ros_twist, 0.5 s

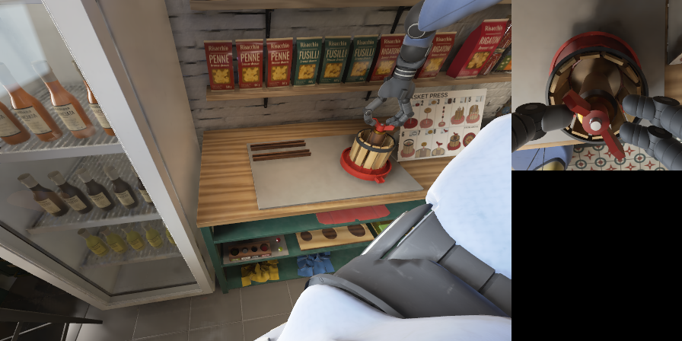R 428 -866 218, -1 0 -100, -60 -80 1, 46, tips 0 -34 161, 15 34 163, -15 34 163. Base. Camera 121 -57 638, 60 -41 -68, -57 -82 0

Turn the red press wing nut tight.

twist: {linear: {x: -0.001, y: 0.001, z: 0.004}, angular: {x: 0.00, y: -0.02, z: -0.41}}
gripper: {position: 0.048}
thumb: {thumb_x: 0.000, thumb_y: -0.013, thumb_z: -0.003}
index: {index_x: 0.000, index_y: 0.008, index_z: -0.004}
middle: {middle_x: 0.000, middle_y: 0.008, middle_z: -0.004}
cmd_vel: {linear: {x: 0.000, y: 0.000}, angular: {z: 0.000}}
